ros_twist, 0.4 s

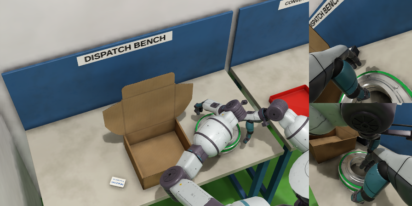R 664 -73 959, -16 31 -94, 82 57 5, 82, tips 22 7 154, 30 109 155, 6 109 154. L 811 24 956, 19 7 -98, -81 -56 -19, 82, tips 22 -7 154, 30 -110 155, 6 -109 154. Base. Camera -406 607 2610, 63 -16 -76, -26 -97 -2

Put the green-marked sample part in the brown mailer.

right_twist: {linear: {x: 0.012, y: 0.022, z: -0.096}, angular: {x: 0.00, y: 0.00, z: 0.00}}
right_gripper: {position: 0.082}
right_thumb: {thumb_x: 0.000, thumb_y: 0.000, thumb_z: 0.000}
right_index: {index_x: 0.000, index_y: 0.000, index_z: 0.000}
right_middle: {middle_x: 0.000, middle_y: 0.000, middle_z: 0.000}
left_twist: {linear: {x: 0.015, y: 0.031, z: -0.087}, angular: {x: 0.00, y: 0.00, z: 0.00}}
left_gripper: {position: 0.083}
left_thumb: {thumb_x: 0.000, thumb_y: 0.000, thumb_z: 0.000}
left_index: {index_x: 0.000, index_y: 0.000, index_z: 0.000}
left_middle: {middle_x: 0.000, middle_y: 0.000, middle_z: 0.000}
cmd_vel: {linear: {x: 0.000, y: 0.000}, angular: {z: 0.000}}
